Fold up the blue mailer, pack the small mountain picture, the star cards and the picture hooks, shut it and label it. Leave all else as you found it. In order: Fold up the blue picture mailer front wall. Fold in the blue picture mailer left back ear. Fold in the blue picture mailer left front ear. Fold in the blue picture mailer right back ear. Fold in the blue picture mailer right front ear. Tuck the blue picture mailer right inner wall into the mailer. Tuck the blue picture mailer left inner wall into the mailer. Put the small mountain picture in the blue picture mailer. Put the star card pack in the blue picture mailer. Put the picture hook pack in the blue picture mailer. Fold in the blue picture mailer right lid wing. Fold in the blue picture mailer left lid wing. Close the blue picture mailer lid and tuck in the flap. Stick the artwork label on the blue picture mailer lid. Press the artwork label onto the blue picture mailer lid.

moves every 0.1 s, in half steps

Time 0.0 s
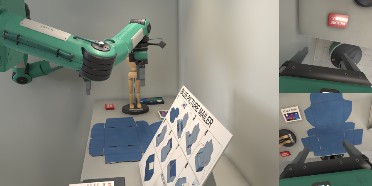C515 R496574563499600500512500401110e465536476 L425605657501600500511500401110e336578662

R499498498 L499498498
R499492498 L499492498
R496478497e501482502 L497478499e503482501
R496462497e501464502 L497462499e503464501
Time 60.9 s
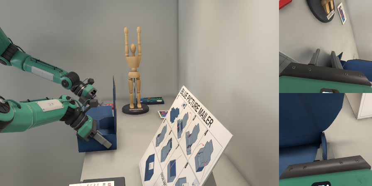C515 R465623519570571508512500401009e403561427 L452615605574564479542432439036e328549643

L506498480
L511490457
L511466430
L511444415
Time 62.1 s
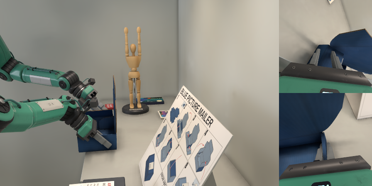C515 R465623519570571508512499401009e404561427 L457609573573565478539434436036e335565625

L504516485554528507500
L505518487564536509500
L507526488569540514500
L508536489567538519500
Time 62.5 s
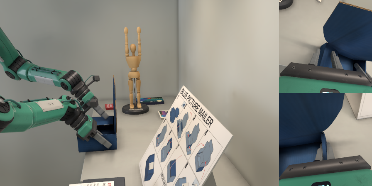C515 R465623519570571508512500401009e404561427 L459613569565576495521475405036e347564625

L509546496549524519500e565496478
L507554501528508518500e545502474
L505540506514500511500
L503518512509500505500
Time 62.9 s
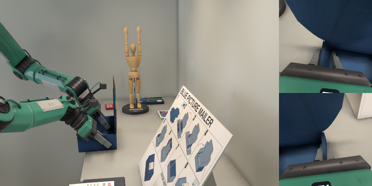C515 R465623519570571508512500401009e403561427 L461622569556583508513502401036e357564620

L500506522
L497502537
L495502545
L496502548
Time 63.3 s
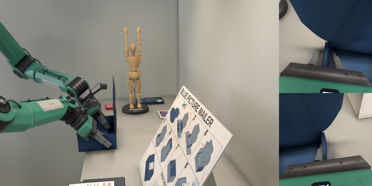C515 R465623520570571509513500401009e403561428 L460623573556583508511502401039e356562623

L498500538508498489500
L504500527512498479500
L503502516512498474500
L503508516511498477500
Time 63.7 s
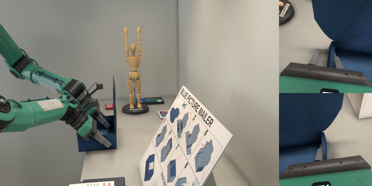C515 R465623520570571509512500401009e403561428 L460623576565575510511504401038e351563624

L502518514509498487500
L502526513507498492500
R500512487 L501528511
L502528508
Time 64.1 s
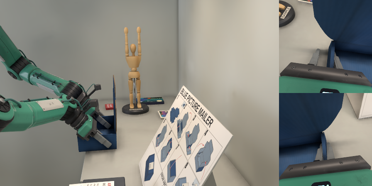C515 R465623520569571509512500401009e404561428 L460623576568573511511504401037e350564623

L502528508
hold
hold
hold
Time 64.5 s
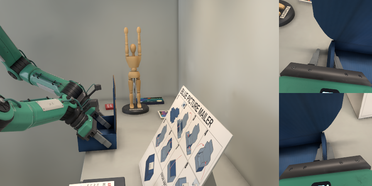C515 R465623520569571509512500401009e404561428 L460623576567573511511504401037e350564623

hold
L503512505500498491500
L504496500493498490500e491500504
L507484492495498489500
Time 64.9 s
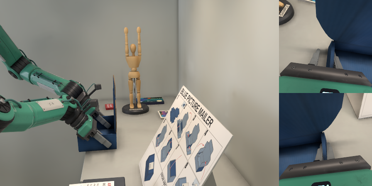C515 R465623520569571508512500401009e404561428 L461623576568573508512500401036e350564624

L505472482500498491500
L475446476
L444424480
L426416493501500502500
